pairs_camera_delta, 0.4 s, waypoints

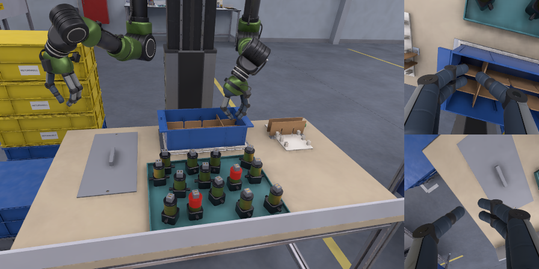R -426 -110 795, -5 85 52, 96 18 -20, 21, tips 0 -20 146, 12 18 146, -12 18 146. L 123 -72 953, 5 83 55, -94 22 -26, 12, tips 0 15 145, 12 -14 146, -12 -14 146. Base. Camera 561, 5 -85 -52

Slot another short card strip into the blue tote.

R: position x=+0 y=+0 z=+0 rotation rx=+0.0 ry=+0.0 rz=+0.0 grip=+1 thumb thumb_x=+0 thumb_y=-1 thumb_z=-1 index index_x=+0 index_y=+0 index_z=+1 middle middle_x=+0 middle_y=+0 middle_z=+1 | L: position x=+133 y=+3 z=+10 rotation rx=+4.9 ry=-25.9 rz=-20.9 grip=+1 thumb thumb_x=+0 thumb_y=+0 thumb_z=+0 index index_x=+0 index_y=+0 index_z=+0 middle middle_x=+0 middle_y=+0 middle_z=+0 | base forward=+0 left=+0 turn_left=+0.0
